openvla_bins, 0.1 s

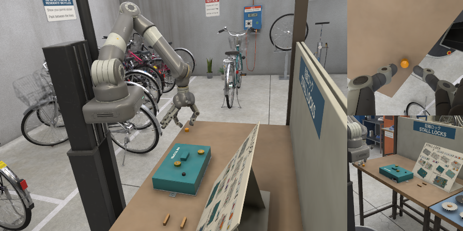R 66 39 1336, 10 92 38, -98 16 -13, 34, tips 0 -30 176, 30 125 157, 0 28 178, -30 123 159. Base. Camera 599, -10 -92 -38

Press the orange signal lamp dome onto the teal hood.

128 128 128 128 128 128 57 128 128 128 128 128 128 128 128 128 128 128 128 128 128 128
